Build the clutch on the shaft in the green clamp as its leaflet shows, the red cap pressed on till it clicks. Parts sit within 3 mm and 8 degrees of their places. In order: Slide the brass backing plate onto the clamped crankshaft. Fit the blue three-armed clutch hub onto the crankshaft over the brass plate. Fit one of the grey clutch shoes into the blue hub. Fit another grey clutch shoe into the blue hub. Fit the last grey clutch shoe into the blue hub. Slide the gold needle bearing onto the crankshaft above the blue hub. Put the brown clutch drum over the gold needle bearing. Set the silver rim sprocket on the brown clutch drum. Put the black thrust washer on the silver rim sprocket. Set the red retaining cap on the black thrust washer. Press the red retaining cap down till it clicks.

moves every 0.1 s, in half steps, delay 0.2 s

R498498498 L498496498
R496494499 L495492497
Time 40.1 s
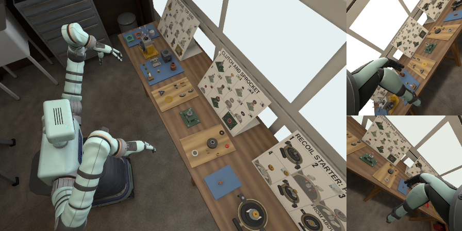C561 R456684313500600500598500521080t513490603i518589604m503590605e403678251 L412676428500600500402500479080t513510603i518411604m503410605e353688456

R493482497e498488502 L493484497e491484498
R493470497500500498500e494474501 L491472498e483470497
R491460498e490460500 L489460496502500498500e481458498
R491454498e490454502 L491454498e481452496
R495448497e489450506 L496448499500500498500e484446493
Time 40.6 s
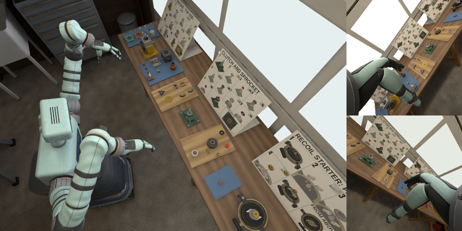C561 R455679312501600500598499521080t513490603i518589604m503590605e401672251 L410671428500600500402500479080t513510603i518411604m503410605e350682455

R500444498e488448511 L498444498e489444488
R500450500e489450508 L500448498e490446492
R500456500502500498500e491454504 L500454500e489450494
R500456498e491456504 L498456498e491452494
R498460498500500500500e493458506 L498458498e493456495
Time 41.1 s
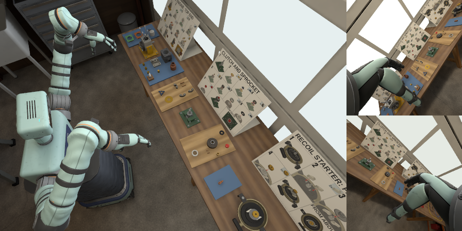C561 R455665312501600500598499521080t513490603i518589604m503590605e397658252 L410657428501600500402501479080t513510603i518411604m503410605e345666453

R498460498e493456506 L498458498e493456495
R500456498e493456506 L500456498e493454493
R500456498e491454508 L500456498e493452493
R498460498e491456506 L498458498e493456495
R498460498e489454508 L498458498e495458495
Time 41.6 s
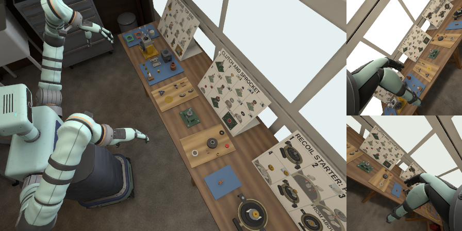C561 R455653312501600500598499521080t513490603i518589604m503590605e394645254 L410645428501600500402501479080t513510603i518411604m503410605e342653451

R500460500e489454508 L500460498e495458495
R500460500e489454508 L500460500e495458495
R500460498e489454508 L500460500e497458495
R500462498e487452509 L500460498e497458495
R500460498500500500500e486450511 L500460498500500500500e499458494
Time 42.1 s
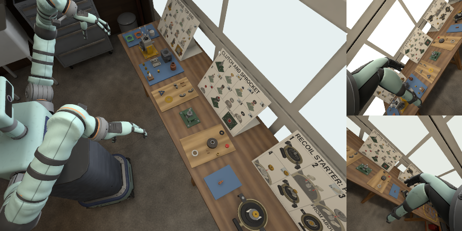C561 R455643312501600500598499521080t513490603i518589604m503590605e390632255 L410635428501600500402501479080t513510603i518411604m503410605e340641450

R498460498e484448511 L500460498e499458494
R498460500e482446512 L500460500e499460494
R500460500e478442515 L500460500500500500500e499460494
R500464500e480446512 L500464498e499460496
R500470498e493458504 L500472498e498466500
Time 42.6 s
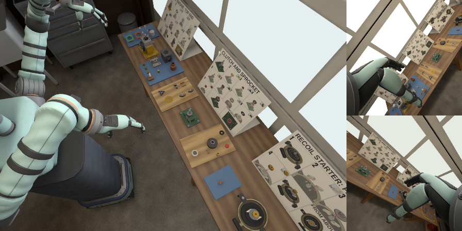C561 R456632313501600500598499521080t513490603i518589604m503590605e385617258 L411624428500600500402500479080t513510603i518411604m503410605e339630448

R497480496e500474498 L500482498e498476502
R497488496e502488498 L500490498500500500500
hold
hold
R498496498
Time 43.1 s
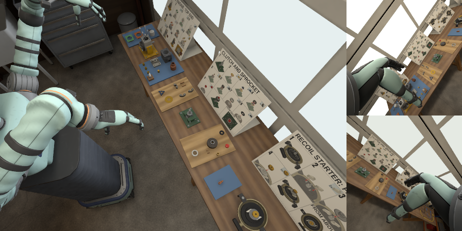C561 R456628312501600500598499521080t513490603i518589604m503590605e384611258 L411621428500600500402500479080t513510603i518411604m503410605e338624449

hold
hold
R494498501502500502500
R495504513509498504500 L498496498
R494514530518498507500
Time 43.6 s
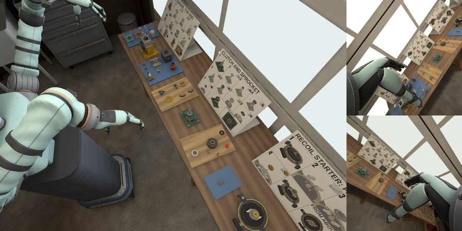C561 R456629313500600500598500521080t513490603i518589604m503590605e384611258 L411621428500600500402500479080t513510603i518411604m503410605e338624449

R491524545527496513500e514512499
R484528560537496519500e518516500
R477530576546498527500e524524497
R469528586556500535500e529530494
R462520592566502544500e531534492
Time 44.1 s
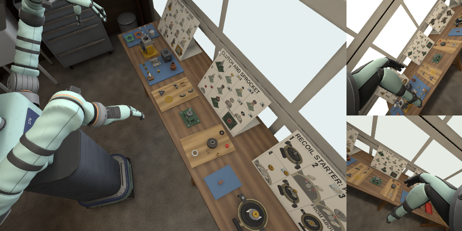C561 R451637331482593533596510525080t513490603i518589604m503590605e388615258 L412621428500600500402500479080t513510603i518411604m503410605e338625448

R456510593575508556500e534542489
R457494588580514569500e536548487
R463476577582520583500e538552486
R474464561583526597500e535556481
R494456540582530612500e535562481
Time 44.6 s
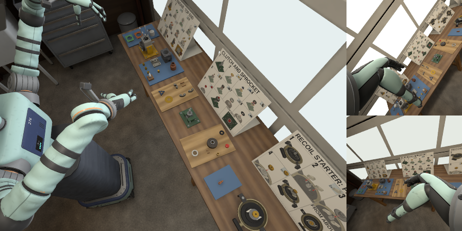C561 R441635355453536580585542531080t513490603i518589604m503590605e397626255 L412621428500600500402500479080t513510603i518411604m503410605e338625448

R518458517579532625500e532566479
R544474495575534636500
R565498477569536647500
R576532464563538657500
R577570458558538662500
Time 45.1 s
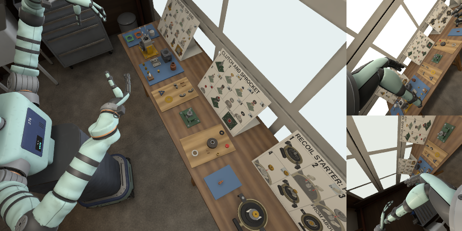C561 R451625359505438578519577560080t513490603i518589604m503590605e404643248 L412621428500600500402500479080t513510603i518411604m503410605e338624449

R562608455554538665500
R537638454546540664500e511578482
R505656456539540659500e507574486
R471658459530538649500e501566484
R443648461520538639500e500562488
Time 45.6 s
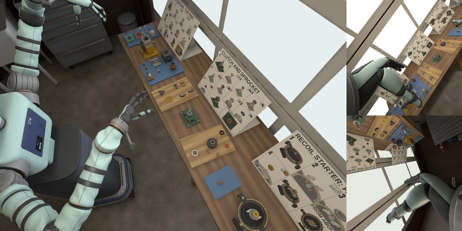C561 R466664344594514530469507595080t513490603i518589604m503590605e407663243 L412621428500600500402500479080t513510603i518411604m503410605e338625448

R423630461511536624500e496556489
R410612461504534611500e494554489
R406586462499532596500e492546489
R411568463494526581500e492542491
R421550465491522567500e493536493
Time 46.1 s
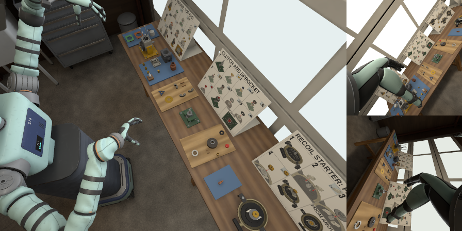C561 R445696334547588512506483598080t513490603i518589604m503590605e405679238 L412621428500600500402500479080t513510603i518411604m503410605e338624449

R432536469490518553500e493530495
R446524474490514541500e495522497
R461514479491508528500e495514497
R477506486495504517500e498508498
R489500494e500502502
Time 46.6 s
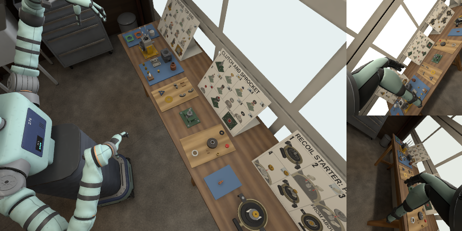C561 R427707326503600501526498597080t513490603i518589604m503590605e403686236 L412621428500600500402500479080t513510603i518411604m503410605e338625448

hold
hold
hold
R498498500
hold
hold
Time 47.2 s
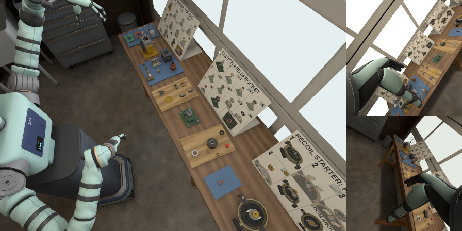C561 R426707325500600500527500596080t513490603i518589604m503590605e402687236 L412621428500600500402500479080t513510603i518411604m503410605e338625448

B504497501
B511492504
B518487506
B524483508
B530479510
B536474512
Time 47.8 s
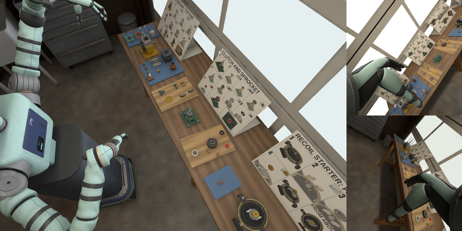C561 R433707324500600500525500597080t513490603i518589604m503590605e412687234 L417621426501600499403500477080t513510603i518411604m503410605e345625445

B541471514
B545468515
B549465516
B552463518
B555462519
